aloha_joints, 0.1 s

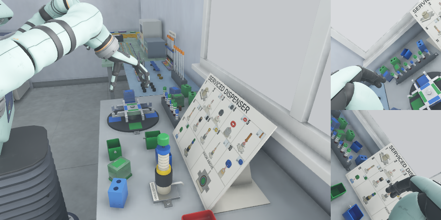R joints 142 101 -104 117 -110 88 -161, 464 -315 305, 0 0 -100, 100 0 0, 81, tips 13 -10 103, 18 89 104, 3 90 105. L joints 127 58 -71 106 128 -114 115, 469 66 349, 0 0 -100, -100 0 0, 81, tips 13 10 103, 18 -89 104, 3 -90 105. Torso joints 203. Base. Camera 284 -926 544, 39 80 -45, 90 -44 -1
[2.224, 1.006, -1.236, 1.844, 2.236, -1.995, 1.999, 1.00, 0.013, 0.010, 0.103, 0.018, -0.089, 0.104, 0.003, -0.090, 0.105, 2.474, 1.757, -1.822, 2.048, -1.926, 1.530, -2.810, 1.00, 0.013, -0.010, 0.103, 0.018, 0.089, 0.104, 0.003, 0.090, 0.105, 0.203, 0.000, 0.000, 0.000]

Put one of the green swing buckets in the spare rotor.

[2.225, 1.003, -1.237, 1.842, 2.236, -1.996, 2.000, 1.00, 0.013, 0.010, 0.103, 0.018, -0.089, 0.104, 0.003, -0.090, 0.105, 2.474, 1.759, -1.822, 2.047, -1.925, 1.530, -2.812, 1.00, 0.013, -0.010, 0.103, 0.018, 0.089, 0.104, 0.003, 0.090, 0.105, 0.202, 0.041, 0.041, -0.069]
